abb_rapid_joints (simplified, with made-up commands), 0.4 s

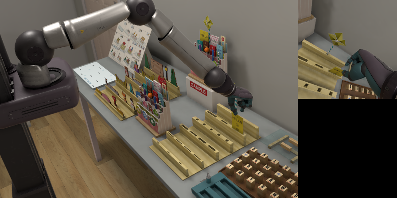R joints 3 82 -17 60 -78 -20 81, 737 -92 151, 5 1 -100, 99 9 5, 7, tips 15 31 125, 15 63 126, 6 44 74, -10 40 66, -21 39 59. Torso joints 960. Base. Camera 81 -1037 917, 25 82 -51, 92 -36 -13
MoveAbsJ [2.9,82.2,-17.4,60.3,-78.1,-20.4,80.8], v10, fine, tool0;
g_MoveTo 7.3;
Set_thumb [14.9,30.9,124.6];
Set_index [15.3,62.5,125.9];
Set_middle [5.9,43.9,74.2];
Set_ring [-10.1,40.0,66.3];
Set_little [-21.2,39.4,59.2];
Set_torso [959.9];
Set_base [0.0,0.0,0.0];

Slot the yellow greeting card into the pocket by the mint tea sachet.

MoveAbsJ [3.4,83.6,-16.8,60.1,-74.5,-20.3,76.6], v30, fine, tool0;
g_MoveTo 7.4;
Set_thumb [15.0,30.8,124.6];
Set_index [15.1,62.5,125.9];
Set_middle [5.8,43.9,74.4];
Set_ring [-10.2,39.9,66.2];
Set_little [-21.7,39.3,59.4];
Set_base [0.1,0.0,0.0];
